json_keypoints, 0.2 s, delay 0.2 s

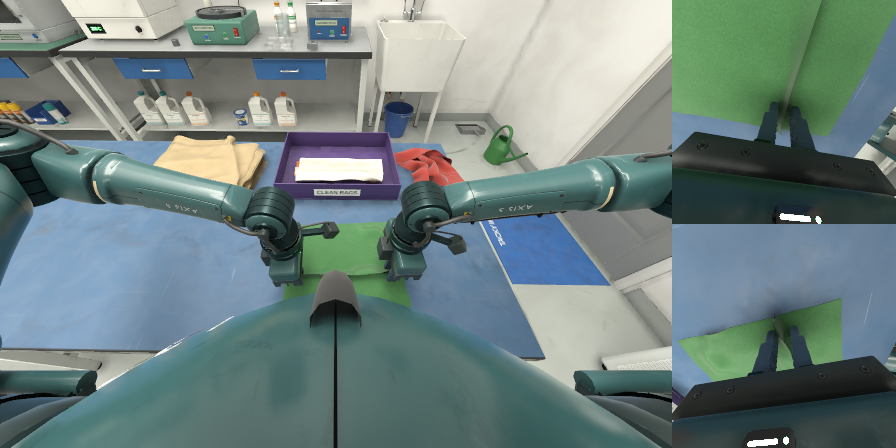R 332 -122 14, 0 5 -100, -100 -5 0, 19. L 322 83 14, 1 -6 -100, -100 -5 0, 17. Base. Head 0 52. Camera 104 0 468, 62 0 -78, 0 -100 0
{"right": {"points": [332.0, -127.6, 133.9, 350.9, -121.0, 14.0, 312.2, -122.9, 14.0]}, "left": {"points": [320.8, 89.7, 133.8, 303.1, 82.1, 13.9, 340.2, 83.8, 14.0]}, "base": [0.0, 0.0, 0.000], "head": [-0.001, 0.900]}

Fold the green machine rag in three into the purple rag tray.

{"right": {"points": [332.0, -128.6, 131.9, 348.9, -122.1, 12.0, 314.2, -123.8, 12.0]}, "left": {"points": [321.0, 89.7, 130.8, 304.6, 82.1, 10.9, 338.7, 83.6, 11.0]}, "base": [-0.1, 0.0, 0.000], "head": [-0.004, 0.899]}
